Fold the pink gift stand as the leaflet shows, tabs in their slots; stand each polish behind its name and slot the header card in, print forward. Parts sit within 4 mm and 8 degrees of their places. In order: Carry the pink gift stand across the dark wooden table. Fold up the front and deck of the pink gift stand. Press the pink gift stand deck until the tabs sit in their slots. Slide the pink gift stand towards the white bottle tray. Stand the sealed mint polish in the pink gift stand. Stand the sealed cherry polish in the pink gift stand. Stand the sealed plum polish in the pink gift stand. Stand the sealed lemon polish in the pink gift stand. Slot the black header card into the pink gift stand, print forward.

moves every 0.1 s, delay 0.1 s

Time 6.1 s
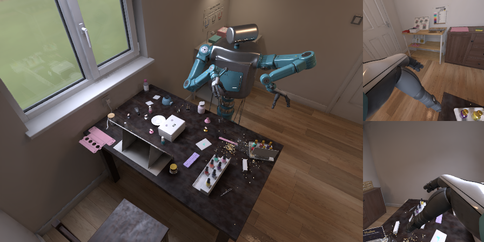C545 R571735545549555432439466428096t515488623i521606624m504606625e519771621 L675755538509584446401500484096t515512623i521394624m504394625e706684570

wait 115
L500501500
L499503502501498502500
L498506504503496506500
L497509506505495509500
L496512508507493512500e509504506
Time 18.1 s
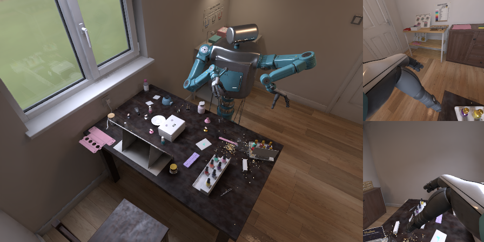C545 R571735545549555432439466428096t515488623i521606624m504606625e519771621 L674757539507585448402496481096t515512623i521394624m504394625e707685571

L492514510508490516500
L487515513509487520500
L482516514511486523500e515513508
L476514514512484527500e517514510
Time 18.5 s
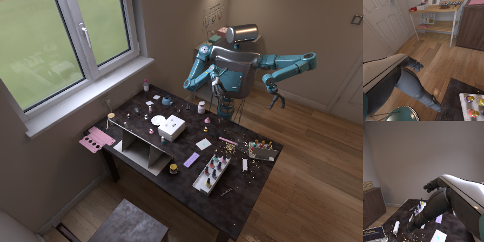C545 R571735545549555432439466428096t515488623i521606624m504606625e519771621 L670763544493591458409478466096t515512623i521394624m504394625e712688573

L468511513512480532500e519520511
L461507510512477537500e520524513
L458504503511475539500e520527514
L458499495509472539500e520531515
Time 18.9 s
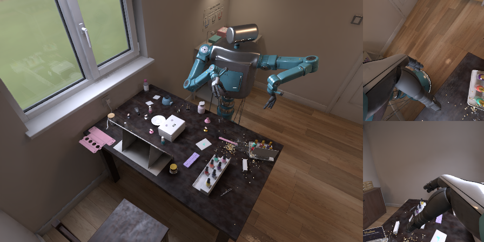C545 R571735545549555432439466428096t515488623i521606624m504606625e519771621 L656767550462587468440450437096t515512623i521394624m504394625e719696577

L459493487509470540500e518535515
L461486479510468541500e516538515
L466479470511465543500e514542515
L474474461513462544500e511545517
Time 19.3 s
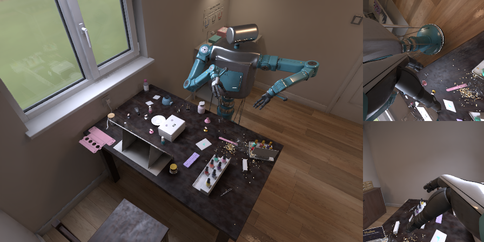C545 R571735545549555432439466428096t515488623i521606624m504606625e519771621 L637764544435561455506445417096t515512623i521394624m504394625e726709583

L486473454515460544500e507548517
L498475448517459544500e503551516
L510480443519459544500e499551515
L523489442520458542500e495549514
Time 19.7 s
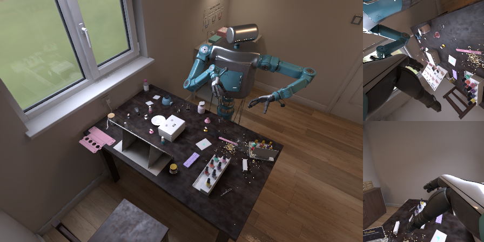C545 R571734545549555432439466428096t515488623i521606624m504606625e519771621 L630751524440532427575491435096t515512623i521394624m504394625e730728590

L533492447517459539500e493544514
L542489455512461534500
L552486463508462530500
L567486471505461526500
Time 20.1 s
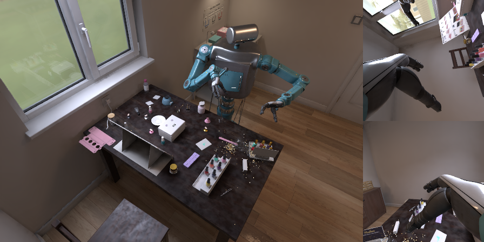C545 R571735545549555432439466428096t515488623i521606624m504606625e519771621 L645746501474528408586551491096t515512623i521394624m504394625e727745595

L585489480504459519500e496522523
L596494491505460511500e499515526
L598500503508463506500e501510528
L596506515511466504500e502508529
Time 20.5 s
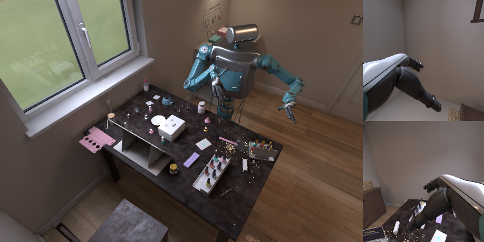C545 R571734545549555432439466428096t515488623i521606624m504606625e519771621 L680741491519534408558572539096t515512623i521394624m504394625e726754604

L591511525513468503500e502505529
L584514534515471502500e501503528
L576513541516474501500e501500528
L567513545517477501500e502498527
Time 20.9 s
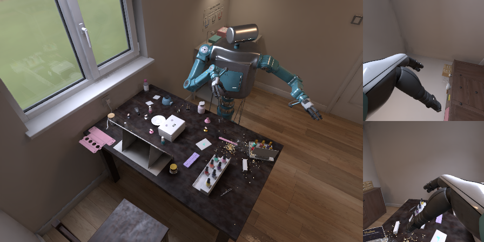C545 R571734545549555432439466428096t515488623i521606624m504606625e519771621 L720747501554552434528563572096t515512623i521394624m504394625e727756617

L558511548517480501500e501497525
L550509549517483501500
L541507548516485501500
L534505546515488501500
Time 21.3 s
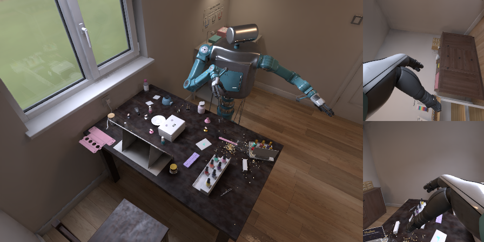C545 R571735545549555432439466428096t515488623i521606624m504606625e519771621 L747753523567566466503543590096t515512623i521394624m504394625e727755628

L527502542514490501500
L522500538512492501500
L517500533510494501500
L512499527509495501500
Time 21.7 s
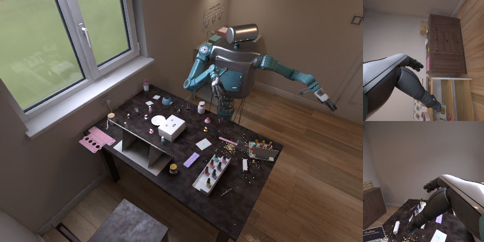C545 R571735545549555432439466428096t515488623i521606624m504606625e519771621 L759754542569572490488524596096t515512623i521394624m504394625e727752636

L508499521507496501500
L506499515505497501500
L504499509
hold
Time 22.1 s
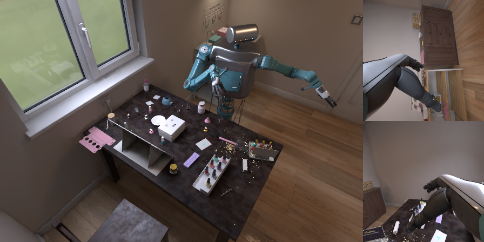C545 R571735545549555432439466428096t515488623i521606624m504606625e519771621 L763754552568573502482514597096t515512623i521394624m504394625e727750640

hold
hold
hold
hold
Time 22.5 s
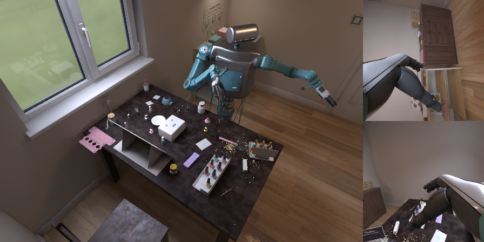C545 R571735545549555432439466428096t515488623i521606624m504606625e519771621 L764754553568573503482513597096t515512623i521394624m504394625e727750641

B500500498
B500500494
B501499488
B501499481
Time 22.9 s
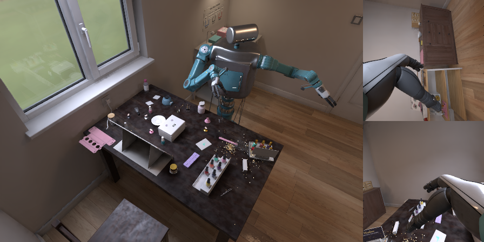C545 R570735545549555432438466429096t515488623i521606624m504606625e519771622 L763754551568573502483513598096t515512623i521394624m504394625e727750640

B502499474
B502499468
L500500500501500500500 B502498463
B502498458
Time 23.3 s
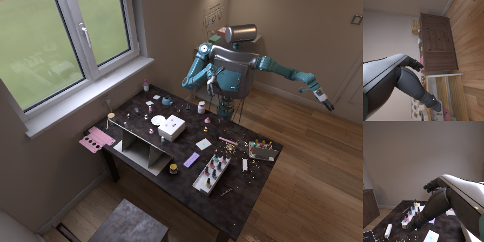C545 R561735548543555428433466434096t515488623i521606624m504606625e515771628 L753754540568573497490513599096t515512623i521394624m504394625e725750630

B503498453
B503497447
B503497442
B503497438
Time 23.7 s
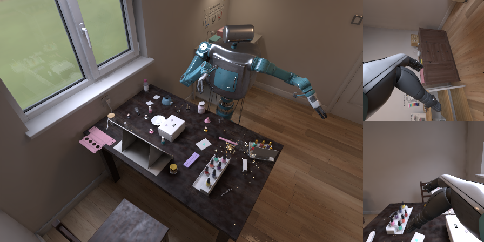C545 R543735556532555423424466444096t515488623i521606624m504606625e510771642 L733754520567573488505512599096t515512623i521394624m504394625e718750613

B504497435
B504496431
B504496427
B504496424
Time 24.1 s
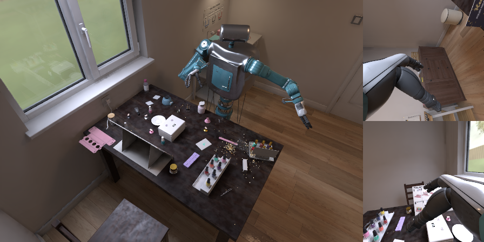C545 R522735571516555418414466461096t515488623i521606624m504606625e507771663 L700754497563573474525512596096t515512623i521394624m504394625e704750592

B504496423
B504496421
B504496419
B504496418
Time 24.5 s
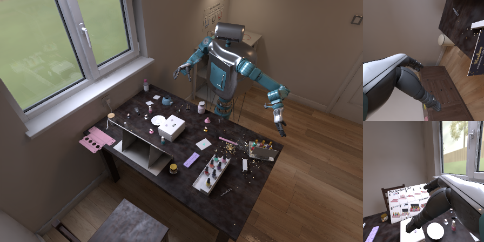C545 R501735595496555416407466483096t515488623i521606624m504606625e508771687 L656754480555573460547512587096t515512623i521394624m504394625e683750571

B505496418
B505496418
B504496419
B504496420
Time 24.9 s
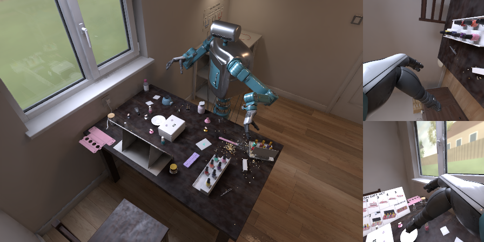C545 R485735625474555420406466507096t515488623i521606624m504606625e516771711 L606754473543573447568512572096t515512623i521394624m504394625e655750554

B504496421
B504496423
B504497426
B504497429
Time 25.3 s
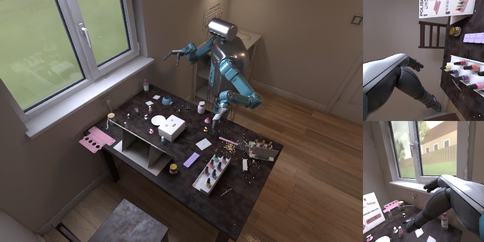C545 R478735656456555429411466530096t515488623i521606624m504606625e530771732 L558754480529573438584512553096t515512623i521394624m504394625e625750546

B504497432
B504497436
B503497440
B503497444
